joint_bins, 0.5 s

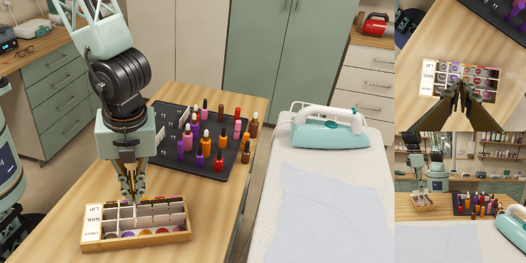R joints 8 34 120 8 28 -131, 656 -65 121, -3 7 -100, 89 45 0, 3. Torso joints 148. Camera 956 -569 729, -22 78 -58, 95 30 4

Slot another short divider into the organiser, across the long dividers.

129 136 129 130 119 124 0 128
